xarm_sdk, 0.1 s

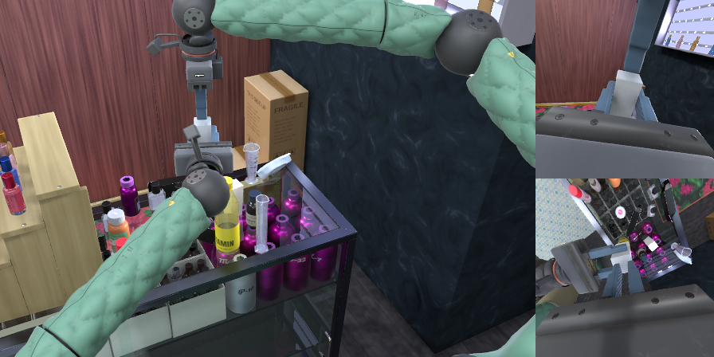R 832 204 370, 1 0 -100, 94 -35 1, 12. L 830 204 320, 94 -34 1, -34 -94 0, 34. Base. Camera -106 534 916, 72 -37 -59, -45 -89 2
right.set_servo_cartesian([832.0, 203.8, 370.4, 179.6, -0.3, 69.7])
right.set_gripper_position(96)
left.set_servo_cartesian([830.1, 204.2, 320.1, -18.4, -89.6, 178.3])
left.set_gripper_position(263)
base.move(0.0, 0.0, 0.0)

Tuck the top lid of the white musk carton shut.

right.set_servo_cartesian([828.3, 205.7, 370.8, 179.6, -0.3, 69.7])
right.set_gripper_position(406)
left.set_servo_cartesian([830.1, 204.3, 320.1, -16.8, -89.6, 176.7])
left.set_gripper_position(225)
